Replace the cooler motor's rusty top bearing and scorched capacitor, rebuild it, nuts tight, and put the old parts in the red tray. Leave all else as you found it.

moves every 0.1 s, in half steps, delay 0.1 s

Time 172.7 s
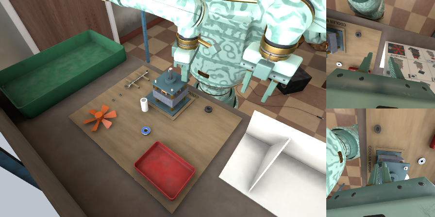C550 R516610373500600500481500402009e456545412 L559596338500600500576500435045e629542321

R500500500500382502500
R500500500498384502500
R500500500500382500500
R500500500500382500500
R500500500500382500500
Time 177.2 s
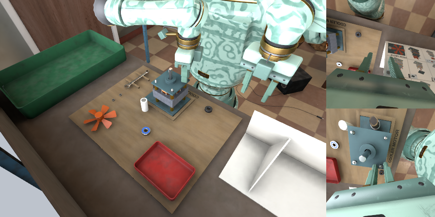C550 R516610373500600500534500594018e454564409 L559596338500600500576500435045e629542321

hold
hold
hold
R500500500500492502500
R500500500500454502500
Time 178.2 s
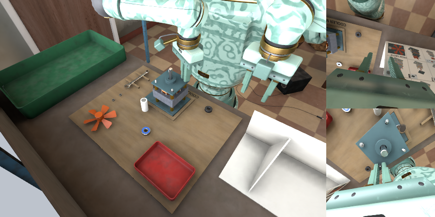C550 R516610373500600500442500581009e454557410 L559596338500600500576500435045e629542321

R500500500500386500500
R500500500500386500500
R500500500500388500500
R500500500500388500500
R500500500500388500500
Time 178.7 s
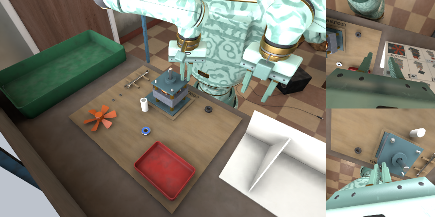C550 R516610373500600501400500490009e455550411 L559596338500600500576500435045e629542321

R500500500500386500500
R500500500500386500500
R500500500500388500500
R500500500500388500500
R500500500500386500500
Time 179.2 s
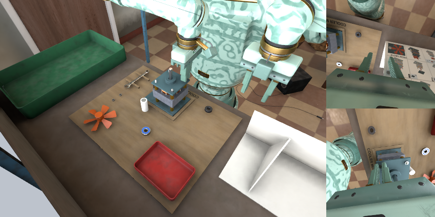C550 R516610373500600500459500409009e456545412 L559596338500600500576500435045e629542321

R500500500500386500500
R500498500500388500500
R500498500500388500500
R500496502500388500500
R500496502500386500500
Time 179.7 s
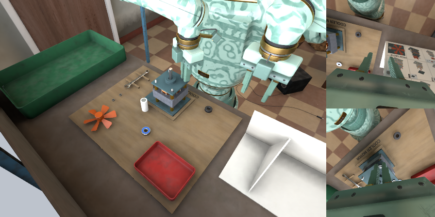C550 R516609373500600500558500419009e457541413 L559596338500600500576500435045e629542321

R500496502500386500500
R500494502500388500500
R500494500500396502500
R500498500500434502500
R502500502500474500500
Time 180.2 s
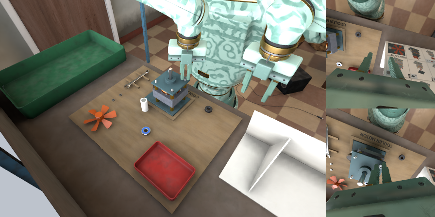C550 R516609373500600500600500496009e458538414 L559596338500600500576500435045e629542321

hold
hold
R497480505500502500500
R492462510500506500500
R478460526500514500500e477486531
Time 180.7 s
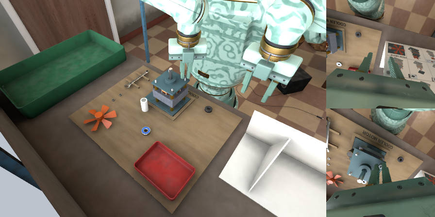C550 R515604374500600500600500495009e458536416 L559596338500600500576500435045e629542321

R463470543500522500500
R441476558500534500500
R425484559502542500500
R415512536502546500500
R410544507502546502500
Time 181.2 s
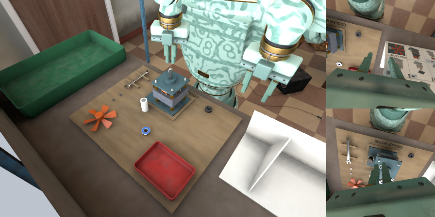C550 R496602386501600500592499461009e444536433 L559595338500600500576500435045e629542321

R410562484500544502500
R412566476500542502500
R412568474500542500500
R411570472498542500500
R416568473498540502500
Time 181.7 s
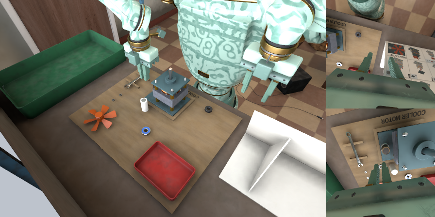C550 R475619380501600500573500432009e436548439 L559595338500600500576500435045e629542321

R422564476498536502500
R439558481498528502500
R457554486498520502500
R478546492500512500500
R493536497500504500500
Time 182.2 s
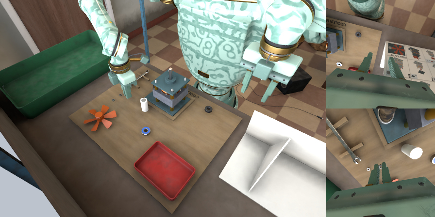C550 R461634376500600500555500417009e434557439 L559596338500600500576500435045e629542321

R500524500
R500516502
R500508502
hold
R500502500
hold
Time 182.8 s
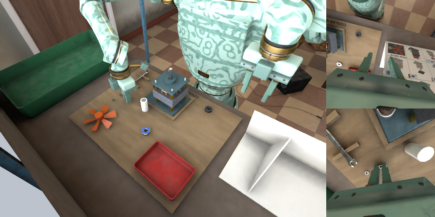C550 R461638376500600500555500417009e434560439 L559596338500600500576500435045e629542321

R500502500500500500515
R500500500
R500498500
hold
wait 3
R502476500498502500500
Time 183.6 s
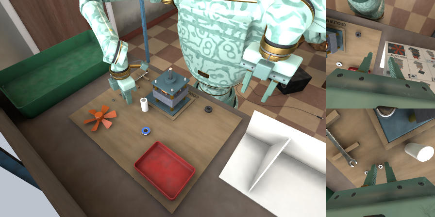C550 R461637376500600500555500417024e434560439 L559596338500600500576500435045e629542321

R504456497498510500500
R509456492500538500500
R515464483500568498500
R518470476500588498500
R522470474500598500500
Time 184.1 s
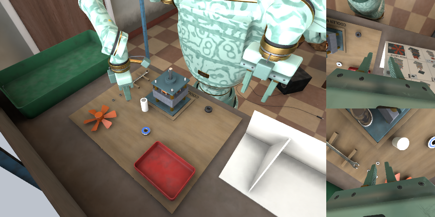C550 R464628372500600499514499401024e435556437 L559596338500600500576500435045e629542321

R522470474500602500500
R522470474500602498500
R521472472500602498500
R521472472500602500500
R522472474500602500500
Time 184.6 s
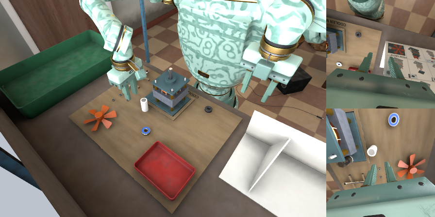C550 R469620364500600500428500431024e439556430 L559596338500600500576500435045e629542321

R522470474498602500500
R522470474498602500500
R522470474500602500500
R522472474500602500500
R524474477500602498500
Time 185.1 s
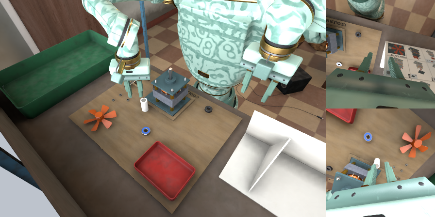C550 R476612356500600500404500528024e444555422 L559596338500600500576500435045e629542321

R528478485500602498500
R531480490500604500500
R536484499500604500500
R540488505498602500500
R543490510500602500500
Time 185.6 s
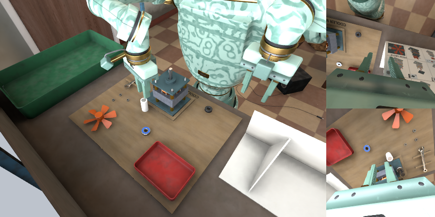C550 R485607355500600499467500594024e447557418 L559596338500600500576500435045e629542321

R545492512500602498500e509524484
R545492510500602498500e509528484
R543492510500602500500
R543490510500602500500
R545492510500602498500
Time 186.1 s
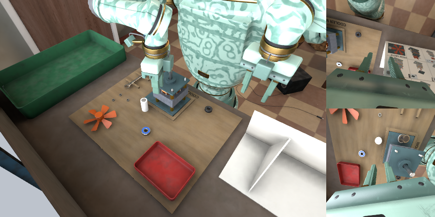C550 R496605358499600499557501582024e450562413 L559596338500600500576500435045e629542321

R541492511500596498500
R536494510500588498500
R528494507500568500500
R520496507500544500500
R511498504500522500500
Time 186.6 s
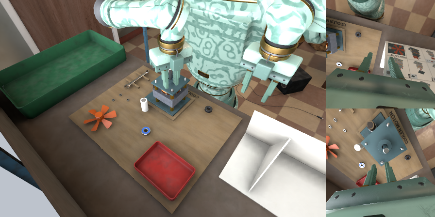C550 R504604360499600499594501535024e454566409 L559596338500600500576500435045e629542321

hold
R500498500
hold
hold
hold
R500514500
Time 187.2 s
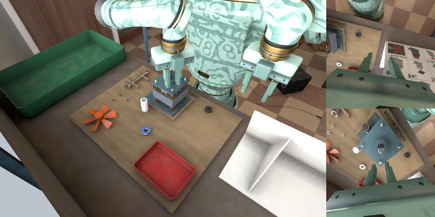C550 R504604360499600499595501532024e454566409 L559596338500600500576500435045e629542321

R500528500
R500534500502502500500
R500528500
R500516500
hold
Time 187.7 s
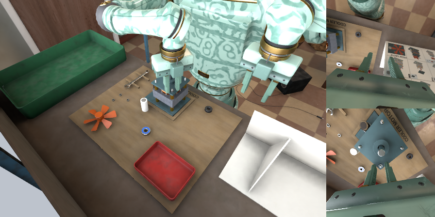C550 R504610359500600500595500531024e454571409 L559596338500600500576500435045e629542321

hold
hold
R500500500498500500476
hold
hold
hold
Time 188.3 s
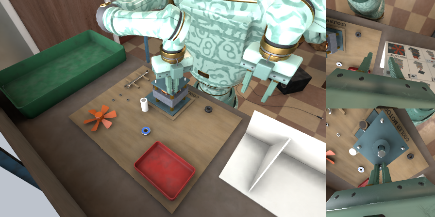C550 R504611359500600500595500531009e454571409 L559596338500600500576500435045e629542321

R500498500500474500500
R500498500500428500500
R500498500500394500500
R500498500500382502500e498474502
R500498500500382502500
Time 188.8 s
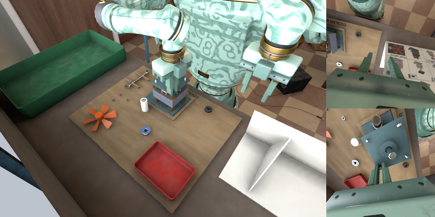C550 R504611359501600500564500577009e454567410 L559595338500600500576500435045e629542321

R500498500498384502500
R500498500498384500500
R500498500498382502500
R500498500498382502500
R500498500500382502500
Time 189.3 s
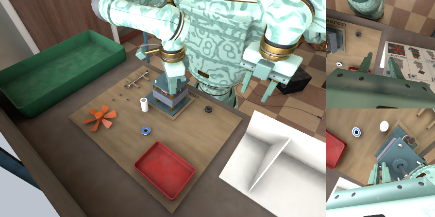C550 R504611359500600500451500587009e453559411 L559596338500600500576500435045e629542321

R500498500500382502500
R500498500498382500500
R500498500498382500500
R500498500498382502500e502484502
R500498500500382502500
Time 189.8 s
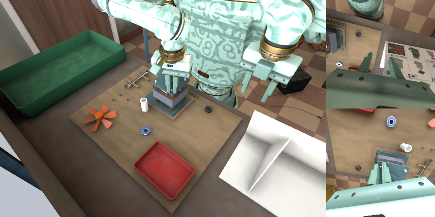C550 R504611360500600500400500508009e454553412 L559596338500600500576500435045e629542321

R500498500500382500500
R502498500500384500500
R502498500498384500500
R502498500498382500500
R502498500500382502500
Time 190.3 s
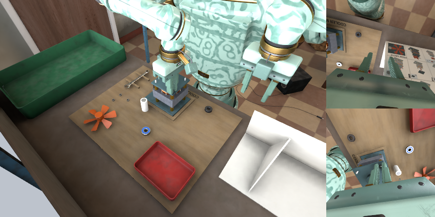C550 R504610359500600500447500415009e455548412 L559596338500600500576500435045e629542321

R502498500500382502500
R502498500500382500500
R502498500500382500500
R502498500500382500500
R502498500500408500500
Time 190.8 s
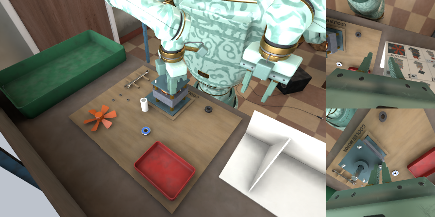C550 R504610359500600500551500414009e456544413 L559596338500600500576500435045e629542321

R502498500500456500500
R502498502500488500500
hold
hold
R502498502500502500510
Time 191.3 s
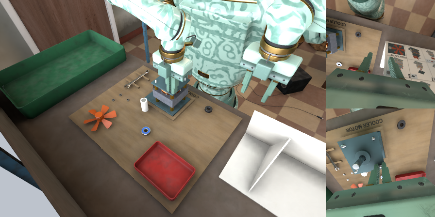C550 R504610359500600500575500434009e456543413 L559596338500600500576500435045e629542321

R502498500500502500509
hold
hold
R498500502500526500500
R500500502500572500500
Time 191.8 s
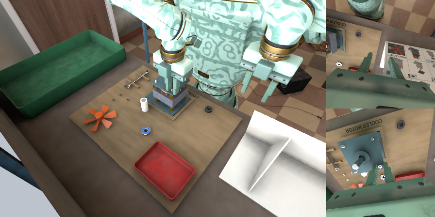C550 R504610359500600500573500432018e456544413 L559596338500600500576500435045e629542321

R500500502500606500500e494516499
R500498502500616500500
R500498500498618500500
R500500500498618498500
R500500502500618498500
